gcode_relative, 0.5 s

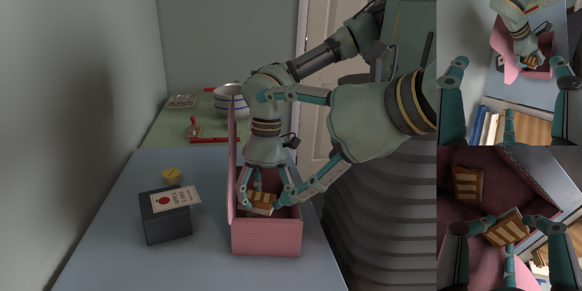R 401 80 112, 6 14 -99, -8 99 14, 55, tips 0 -35 147, 30 17 147, -31 19 147. L 367 232 321, 48 -67 -56, -86 -50 -14, 142, tips 0 82 147, 71 -41 147, -71 -41 147. Base. Camera 466 610 509, 4 -90 -44, -100 -2 -5

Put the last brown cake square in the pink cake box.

T1 G91 G1 X-0.8 Y-0.1 Z-60.6 A0.0 B0.0 C0.0 S39.8
